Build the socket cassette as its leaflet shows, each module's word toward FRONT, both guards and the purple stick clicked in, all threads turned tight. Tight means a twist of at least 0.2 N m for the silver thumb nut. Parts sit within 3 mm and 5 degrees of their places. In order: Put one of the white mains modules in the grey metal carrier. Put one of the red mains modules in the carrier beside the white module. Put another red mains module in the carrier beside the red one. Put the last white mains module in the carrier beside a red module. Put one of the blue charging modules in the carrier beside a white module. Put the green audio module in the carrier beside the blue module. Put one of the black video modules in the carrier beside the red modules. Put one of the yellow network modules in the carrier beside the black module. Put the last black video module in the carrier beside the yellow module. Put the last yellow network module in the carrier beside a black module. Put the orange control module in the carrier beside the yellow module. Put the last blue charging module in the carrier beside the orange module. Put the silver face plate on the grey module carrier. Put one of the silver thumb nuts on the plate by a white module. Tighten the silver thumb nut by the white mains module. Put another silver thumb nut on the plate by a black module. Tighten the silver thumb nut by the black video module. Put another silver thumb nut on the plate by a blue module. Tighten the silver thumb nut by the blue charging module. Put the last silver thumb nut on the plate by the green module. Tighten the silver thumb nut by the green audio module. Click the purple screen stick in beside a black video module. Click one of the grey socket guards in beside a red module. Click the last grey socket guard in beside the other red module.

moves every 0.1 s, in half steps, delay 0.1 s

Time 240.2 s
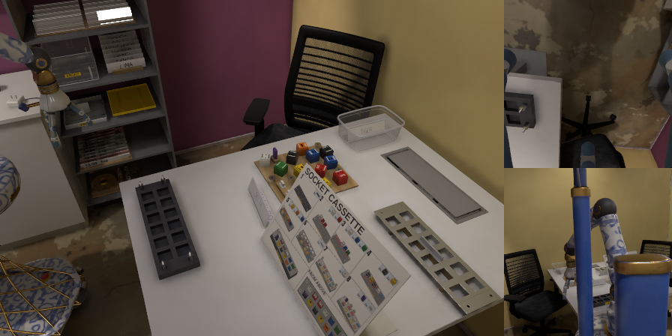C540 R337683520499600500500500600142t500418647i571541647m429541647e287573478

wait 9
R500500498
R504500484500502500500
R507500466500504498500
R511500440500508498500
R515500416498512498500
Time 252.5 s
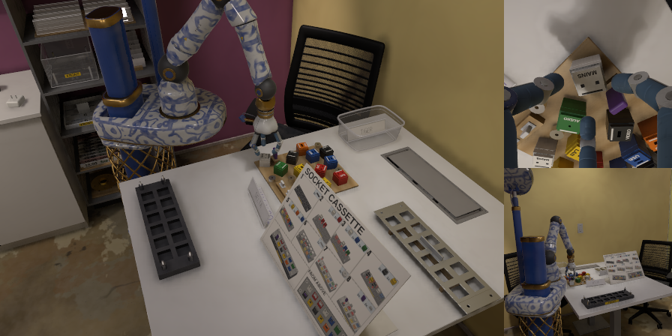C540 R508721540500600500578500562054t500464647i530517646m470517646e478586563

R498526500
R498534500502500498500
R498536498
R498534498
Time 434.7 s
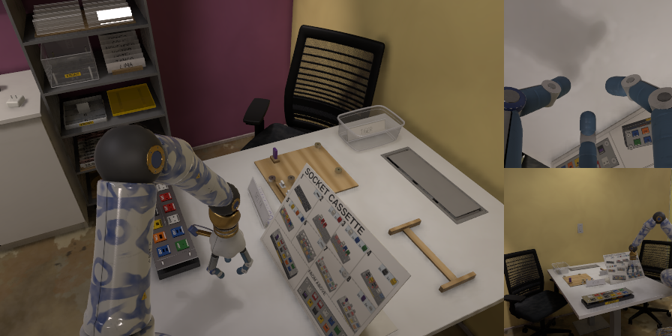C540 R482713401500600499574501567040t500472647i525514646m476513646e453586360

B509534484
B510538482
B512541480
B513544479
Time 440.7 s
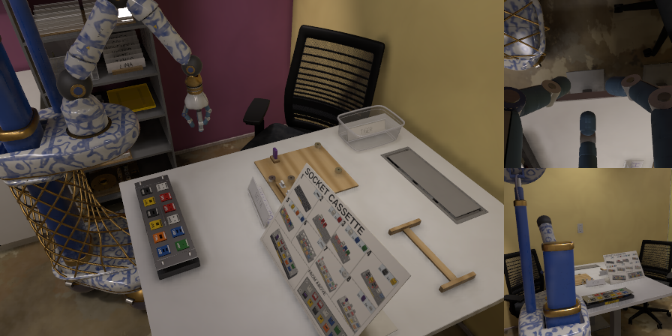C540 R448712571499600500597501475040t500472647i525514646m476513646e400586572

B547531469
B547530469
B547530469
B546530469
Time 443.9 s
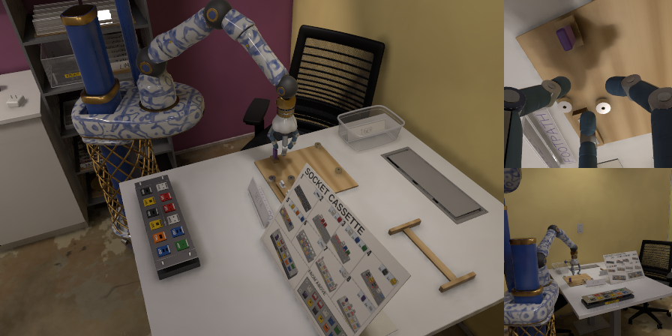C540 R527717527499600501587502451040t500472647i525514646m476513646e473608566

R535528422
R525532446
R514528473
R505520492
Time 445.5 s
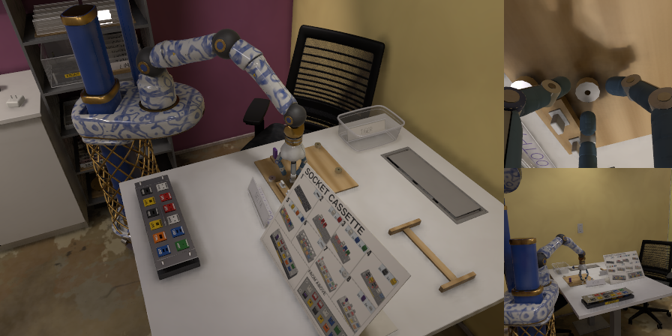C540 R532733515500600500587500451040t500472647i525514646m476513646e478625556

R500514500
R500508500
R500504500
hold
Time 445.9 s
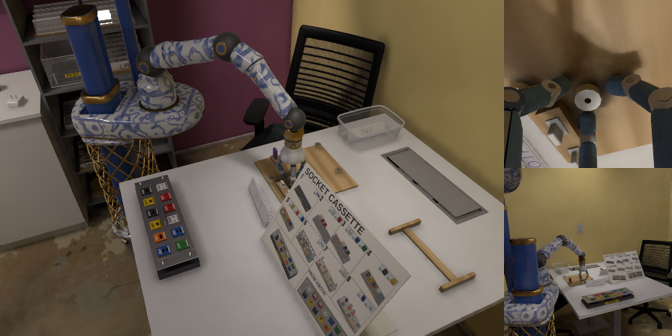C540 R532736515500600500587500451040t500472647i525514646m476513646e478627556

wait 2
Rt500506499i496498500m504498500
hold
Rt500506500i496498500m504498500
Rt500504500i496498500m504498500
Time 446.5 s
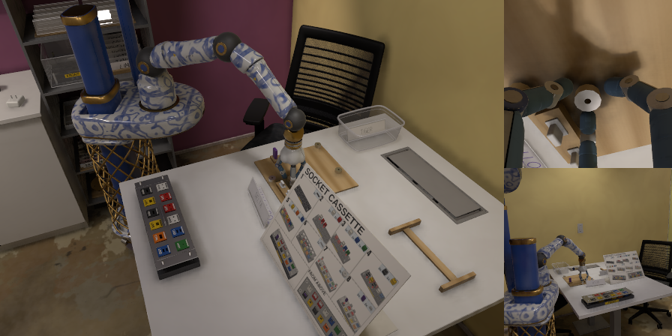C540 R532736515500600500587500451032t500477646i522513646m479512647e478627556

Rt500504500i496498500m504498500
Rt500505500i496497500m504498500
Rt500505500i496497500m504497500
Rt500499500i496497500m502499500
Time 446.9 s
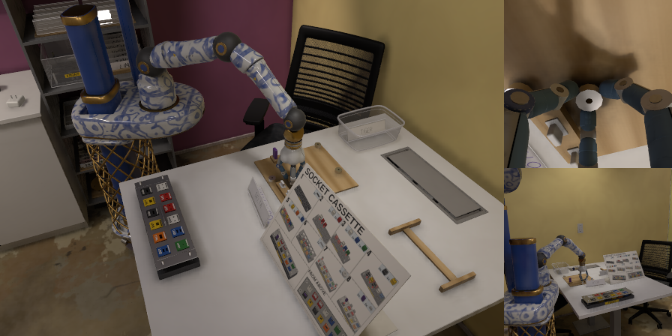C540 R532736515500600500587500451023t500482647i518510647m483510647e478627556

Rt500503498i495497497m505497497
Rt500508496i491494495m510494495
Rt500510496i489494494m512493494
Rm511494495
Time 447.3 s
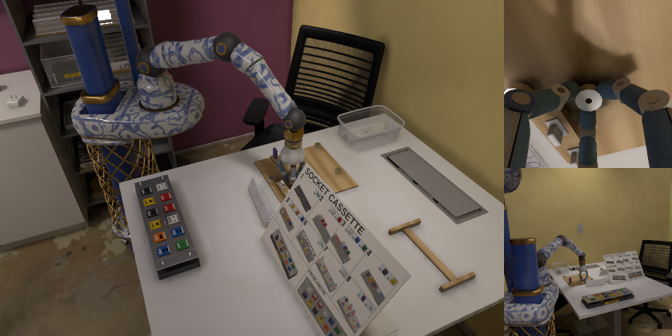C540 R532736515500600500587500451020t500482646i517510646m484509646e478627556

R500494500t500509496
R500486500i489494494m511494494
R496472500500498500500i488493494
R492456500500494502500
R480440499500486502500t500509496m512494494
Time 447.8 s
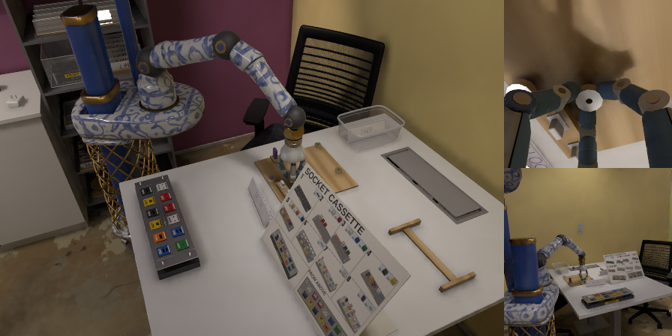C540 R531732515500600500588500452020t500482646i517510646m485509646e477623556

R462428498500476500500t500510496
R436428496500466500500
R411438493500456502500i487493493
R389454491500448502500e436416498
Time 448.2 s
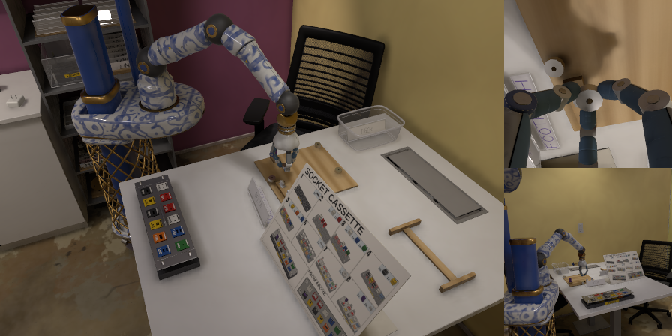C540 R521717514501600499596499471020t500483646i517510646m485509646e467605557

R377472492500446502500
R371484492500446504500
R367490492500444504500
R365494490502444502500
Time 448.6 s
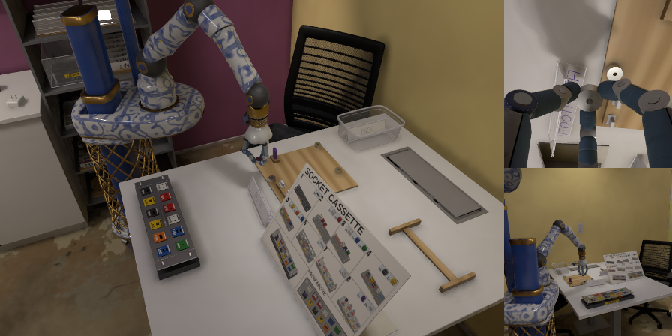C540 R495712513501600499599499510020t500483646i517510646m485509646e451591554

R365494490502446502500
R363494490500444504500
R367494492500444504500
R365494492500444502500
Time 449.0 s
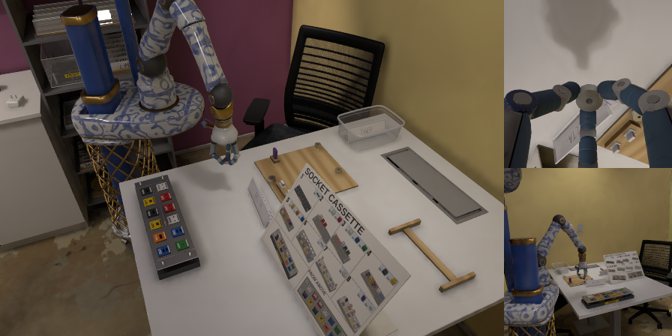C540 R467710511501600500587500549020t500483646i517510646m485509646e434582551

R365492490500446502500
R365492490500446504500
R369494492500446504500
R373500494500448502500
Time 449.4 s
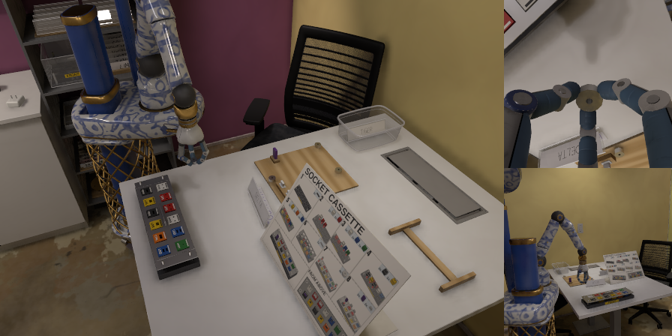C540 R439709509501600500560500580020t500483646i517510646m485509646e417577550

R387506493500454502500
R411514493502464502500
R442522496500476502500
R466526498500486502500
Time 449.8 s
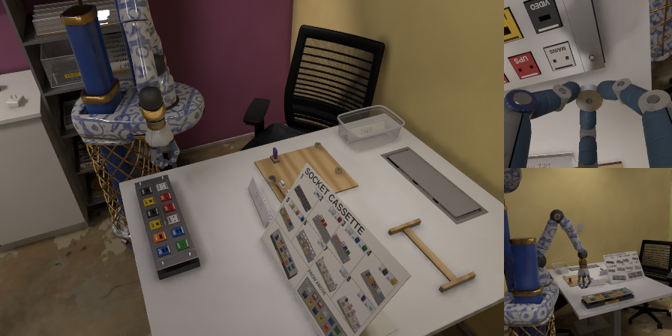C540 R417711508501600500533499594020t500483646i517510646m485509646e407578547

R486524499
R498516498
hold
hold
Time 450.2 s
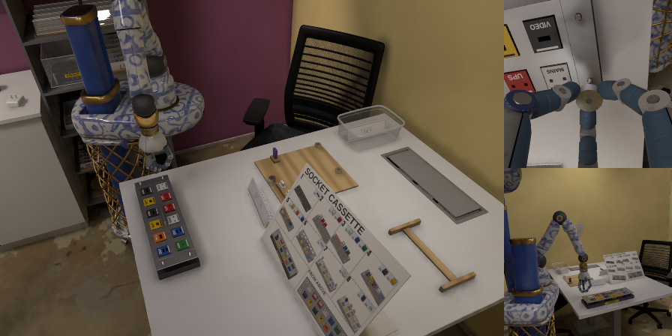C540 R414715508500600500529499596020t500483646i517510646m485509646e407579544

hold
R502510502
R506520504
R508524503
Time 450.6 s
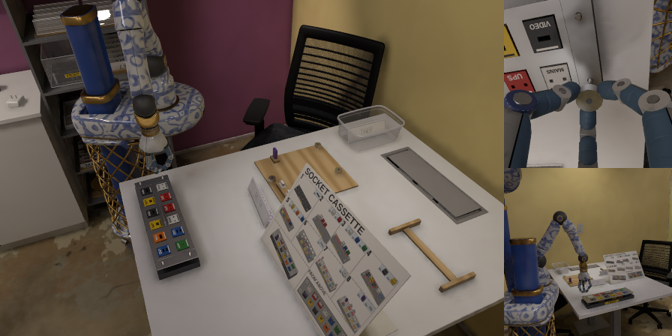C540 R414717508500600500529500596020t500483646i517510646m485509646e407581542

R506522504
R504514504
hold
hold
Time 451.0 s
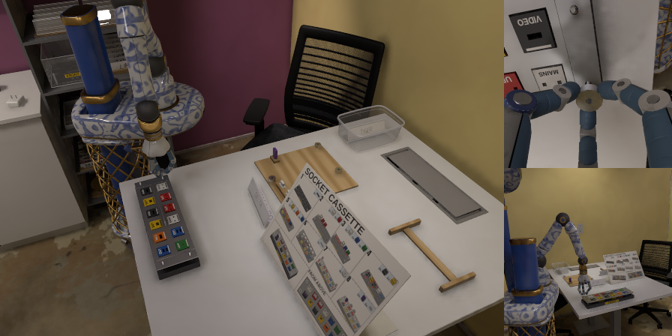C540 R416720509500600500529500596020t500483646i517510646m485509646e409582539

hold
R500500498
R500504498
R502506498
R502508500
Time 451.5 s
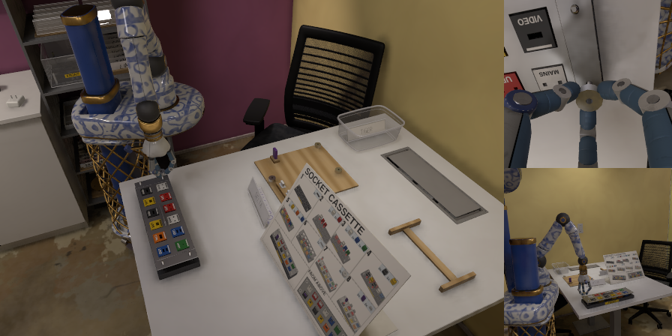C540 R416721508500600500530500596020t500483646i517510646m485509646e409583538

R500508500
R500508500
R500508500
R500510500t500510495i488492494
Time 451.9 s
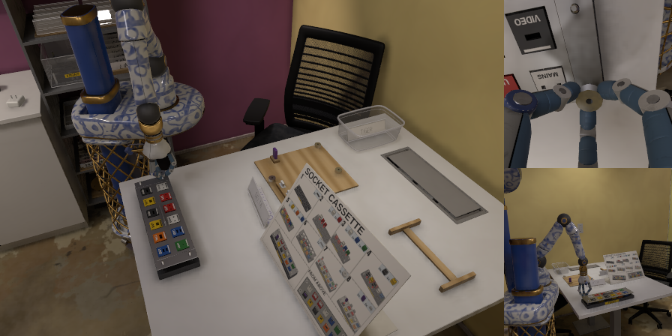C540 R416722508500600500529500596020t500483646i517510646m485509646e409584537

R500512500
R500510500
R500508500
hold
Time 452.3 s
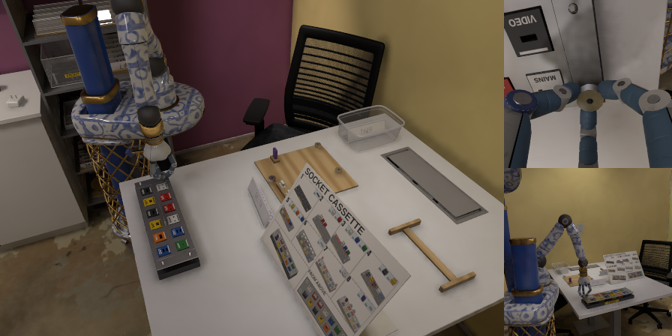C540 R416725508500600500529500596020t500483646i517510646m485509646e409585535

hold
R500500500
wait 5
R500500500500520500500
R500500500500548500500
R500502500500580498500
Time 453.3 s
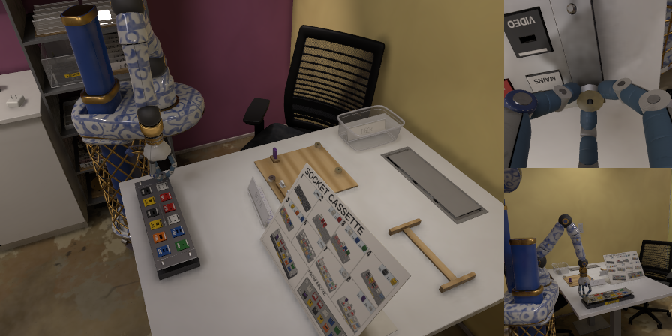C540 R416724508500600500539500592020t500483646i517509646m485509646e410585536

R498502500500602498500
R498500502500616500500i486493493
R500502502500618500500
R500502504500618500500
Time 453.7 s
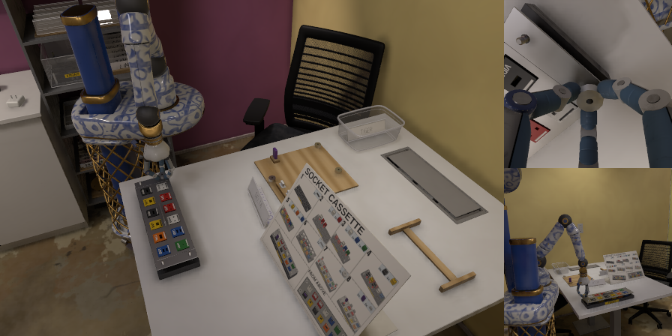C540 R415724508500600500592500540020t500483646i517509646m485509646e415585536

R500500504500616498500
R500502504500616498500e534504506
R502502504500616498500
R504502504502618500500
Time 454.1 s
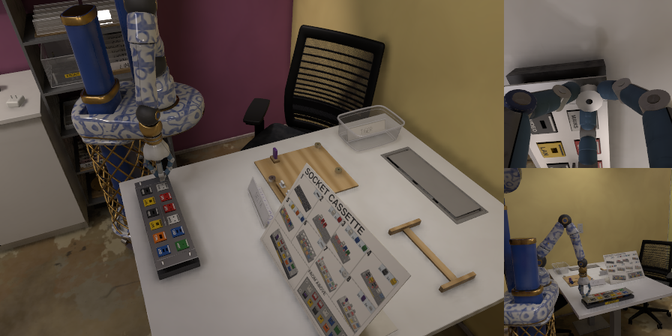C540 R415725509501600499590499456020t500483646i517509646m485509646e422586538

R502502504502616500500
R504502504500616498500
R504502504500618498500
R506502504502616498500
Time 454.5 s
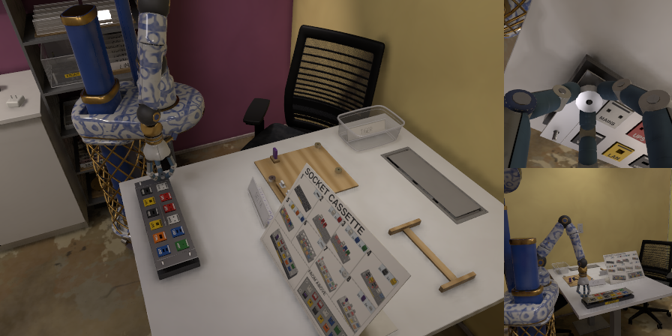C540 R415725509500600499524499403020t500483646i516510646m484509646e430587539

R506502504502616500500
R506502502500616500500
R506502502500616500500
R506502502500616498500
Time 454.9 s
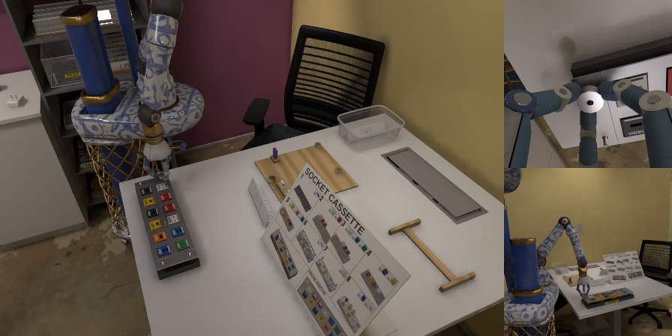C540 R415725509499600499442499419020t500484645i516511646m484510646e439590541

R506502500500616498500
R506502500500616498500
R506502500500618500500
R504502500500618500500
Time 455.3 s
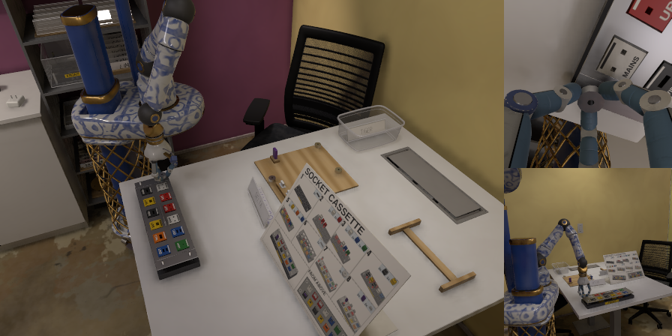C540 R416725509500600499400500491020t500484645i517511646m485511646e447594543

R504502500500616498500
R502502500500616498500e536526506
R502502500502616498500t501507496
R502502500502618500500
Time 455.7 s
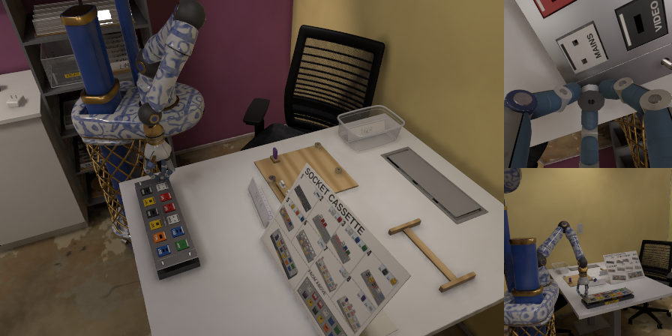C540 R416725509500600499429500570020t500484645i518510646m486510646e454599545

R500502500500608500500
R502502500500568500500i484494493m510493495
R502502500500526500500
hold
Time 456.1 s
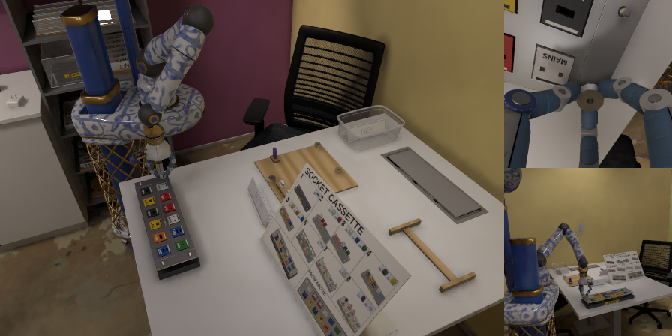C540 R416725508500600500484500599020t500483645i518509646m486510646e458602545

hold
R500500500500500500500
hold
hold
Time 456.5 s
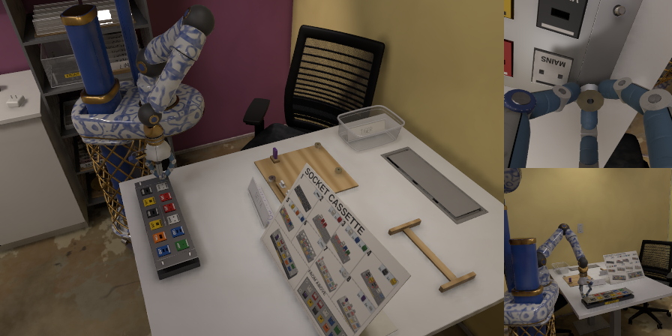C540 R416725508499600499485500599020t500483645i518510646m486510646e458602545

hold
R500500500500500500500
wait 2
Rt501509497
Rt501508497i485494493m510493495
R500500500500498500500t500504499i493497497m505497498
R502502502500494498500t500500499i500499500m501500500
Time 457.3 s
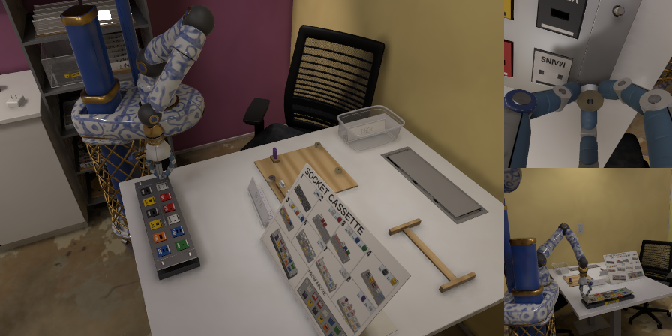C540 R416725508499600500484500599020t500483646i517510646m485509646e458602545

R502502502502476498500t500499499i501500500m499501500
R502502500502448500500t500498499i501501500
R500502500500420500500t500498500i501501500m498502500
R500500500498398500500t500497500i502501500m497502500
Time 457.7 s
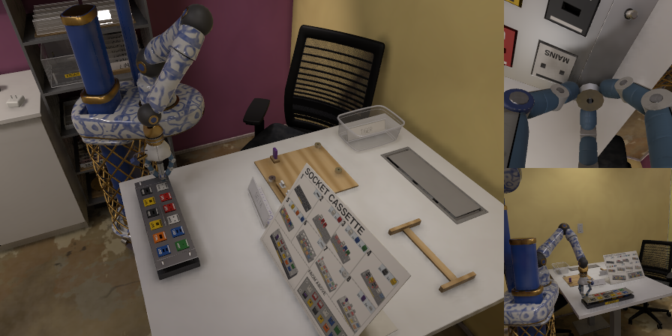C540 R416725508500600500459500591024t500481645i520512647m484510646e455600544

R500498500498388500500i503500499
R502500500500384500500t500498500m497502500e476482495
R500500500500384500500t500497501i501500500m497501500
R500500498500384500500t500497501m497501500
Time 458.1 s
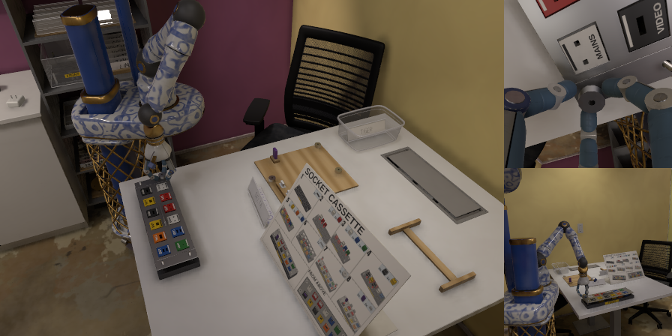C540 R416725508500600500405500532030t500478645i522512646m481512646e449596543

R498498500500386500500
R500498500500384500500
R500498500500384500500t500499500
R500500498500386500500
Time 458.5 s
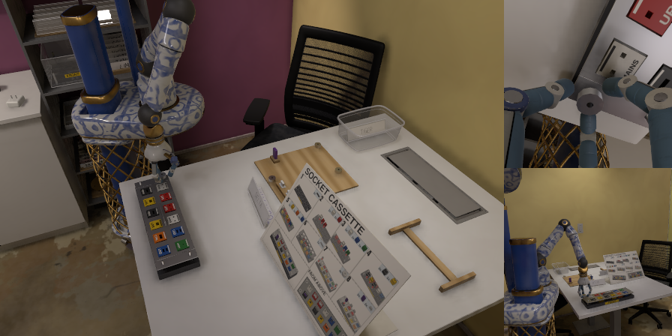C540 R416725509500600500414500449033t500476646i522512646m479513646e441591541

R500500498500384500500i500501500
R500500500500384500500
R500500500500384500500e465488492
R498498500500386500500
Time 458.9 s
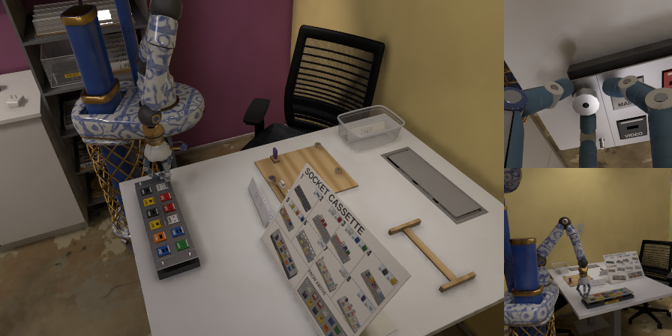C540 R416725508500600500482500402034t500475646i522513646m478513646e432588539

R500498500500386502500
R500500500500386502500
R500500500500384500500
R500500500500386500500
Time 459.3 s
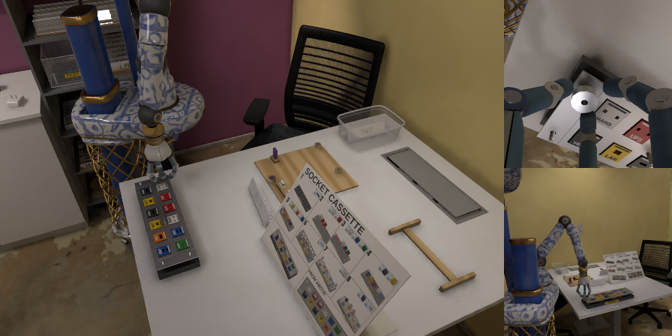C540 R416725508500600500562500422034t500475646i522513646m478513646e425586538

R500498500500386500500
R500500500500386502500
R500500500500386502500
R500500500500388500500
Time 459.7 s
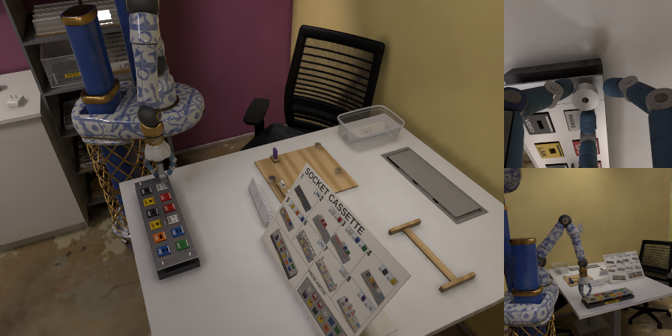C540 R416725508500600500600500496034t500475646i522513646m478513646e418586537

R500500500500386500500
R500500500500384502500e480498495
R500498500500388502500
R500500500500388500500
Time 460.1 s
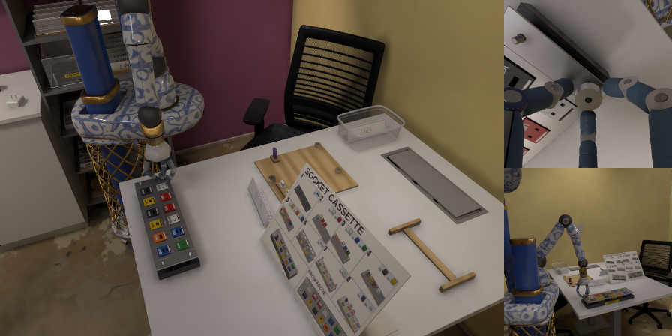C540 R416725508500600500568500573034t500475646i522513646m478513646e412585536

R498500498500416500500
R500500500500462500500
hold
hold
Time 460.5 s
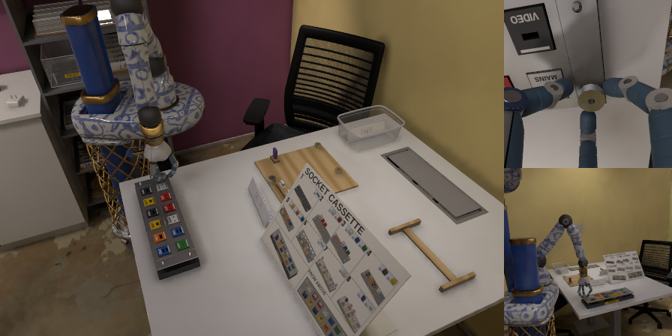C540 R416725508500600500526500597034t500475646i522513646m478513646e409585535

hold
R498498500t500505500i495497500m505497500
R496496502500502500500t500510500i491495500m508495500
R496496504500504500500t500502500i496498499m504498499
Rt500504498i492495496m507496496
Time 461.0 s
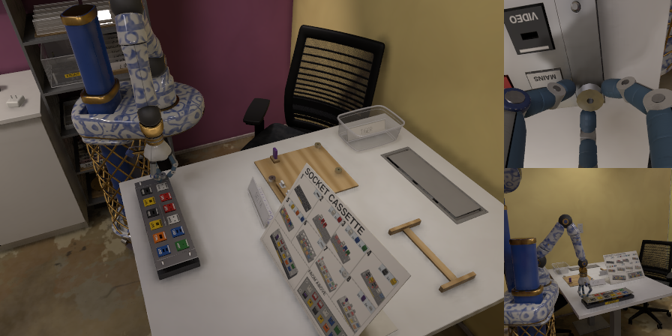C540 R416725509500600500527500596024t500481646i518511647m483510647e409585536

R500498502500504500500t500504497m507496496
R500498500500508500500m506496497
R500498500500522500500t500507497i493496497m506496497
R500498500500544500500
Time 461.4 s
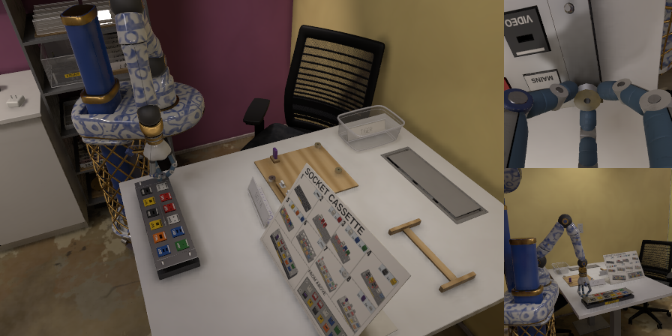C540 R415725509500600500533500595022t500480645i517510645m484509645e409585536

R498498500500576500500t500506498
R500498500500602500500t500507497i493496497m507495497e528500506
R500498500500616498500t500508497i492495496m508494496
R500498500500616498500t500509496i491494495m510492495
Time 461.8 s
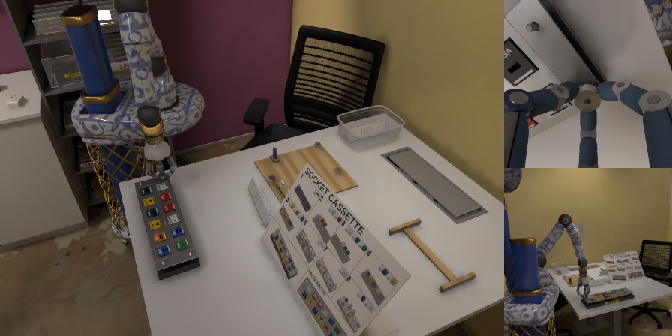C540 R416725509500600500581500559021t500481645i516509645m485509645e414585536

R498498502500616500500i490494495
R500498502500616500500i490493495e539502508
R500498502500616500500
R500498502500616498500
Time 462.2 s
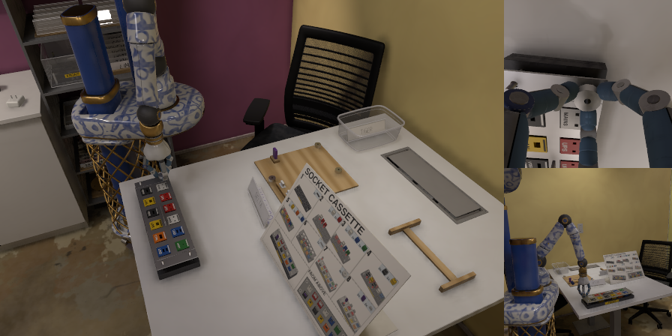C540 R415725509500600499597500477020t500481645i516509645m484509645e421585538

R500500502500618498500
R500500502502616500500
R500498502502616500500
R500500504500616500500i491493495m510491494
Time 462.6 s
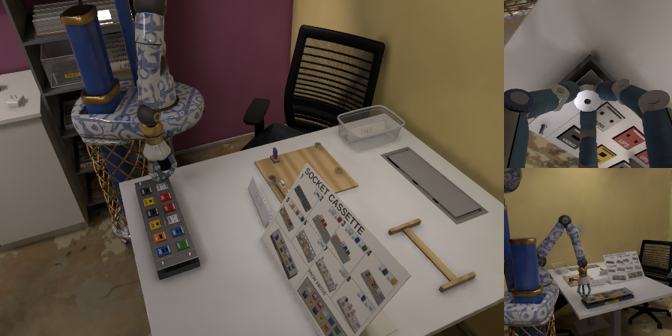C540 R415725509500600500545500411020t500481645i516509645m484509645e428587539

R500500504500616498500
R500498504500616498500e545514509
R500500504502618500500
R502500504502618500500
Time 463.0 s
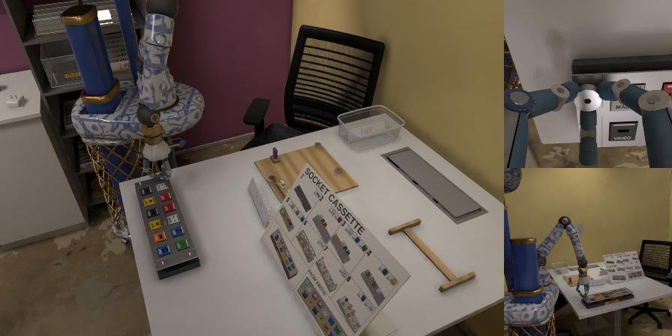C540 R415725509500600499461500408020t500482645i516510646m485509645e437590540

R500500504500616500500
R500500504500616500500m509490494
R502500504500616500500
R502500504500616500500
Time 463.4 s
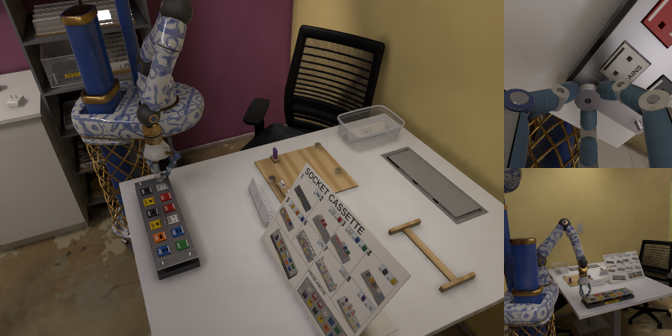C540 R415725509500600500405500470020t500482645i516509646m485509645e446594542

R502500504500616498500
R502500502500616498500
R500500502502616500500
R502500502502618500500t500509496m508490495
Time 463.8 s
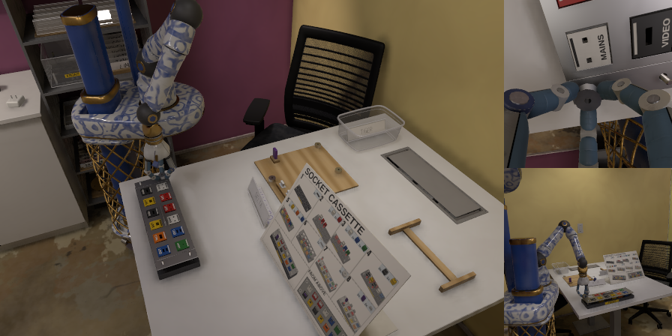C540 R415725509500600499415501553020t500481645i516509646m485509645e452598544

R502500502502616500500
R500500502500608500500
R500500502500568500500
R500500502500526500500
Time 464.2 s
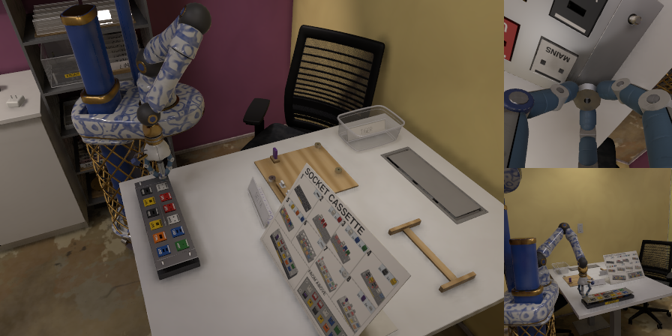C540 R415725509500600499479501598020t500481646i516509645m485508645e456601545

Rt500508497i493495497m505492497
Rt500507497i495497498m503494497
Rt500505498i497498499m503495498
R500500500500496500500t500502499i499499499m501499499
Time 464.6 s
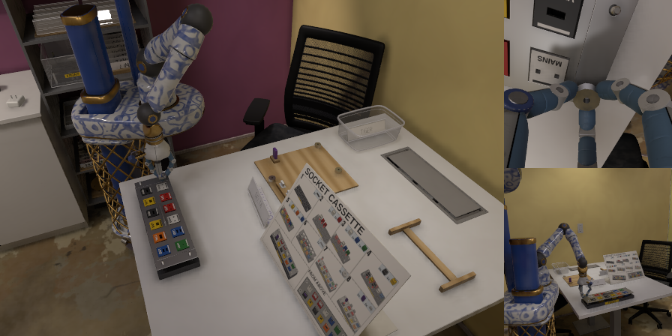C540 R415725509500600499484501599021t500480646i516509646m484508645e457601545

R500500500500490500500t500500499i500500499m500501500e504504502
R500500500500466500500t500499500i501500500m499501500
R500500500500438500500t500498500i502501500m499501500
R500500500500410500500t500498500m498501500
